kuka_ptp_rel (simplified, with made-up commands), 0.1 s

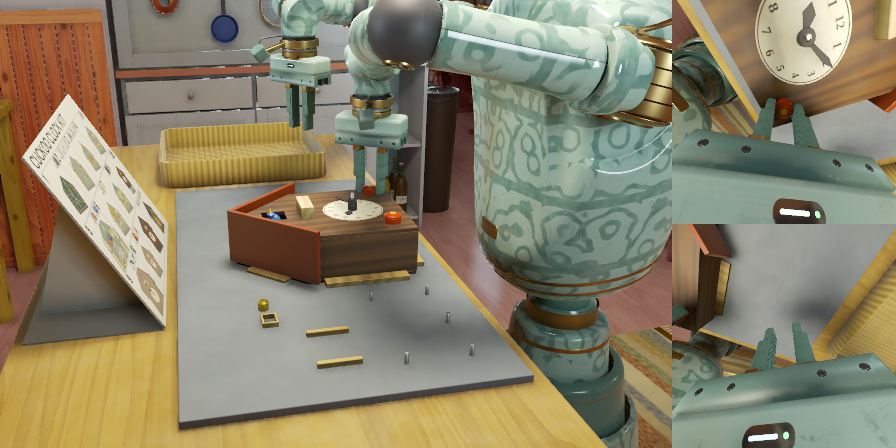R joints 111 57 -93 118 -119 115 -14, 430 -249 174, 0 -1 -100, 60 -80 1, 23. L joints 113 0 -103 106 125 -87 5, 345 -65 103, 0 -1 -100, 83 -56 1, 25. Torso joints 297. Base. Camera 641 1027 475, -20 -91 -36, -98 21 -1

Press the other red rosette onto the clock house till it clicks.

R: PTP_REL {A1 0.01, A2 -0.04, A3 -0.01, A4 -0.08, A5 0.01, A6 0.01, A7 -0.05}
L: PTP_REL {A1 -0.36, A2 -0.06, A3 -0.26, A4 0.05, A5 -0.53, A6 0.24, A7 0.09}
L: GRIP(0.0)
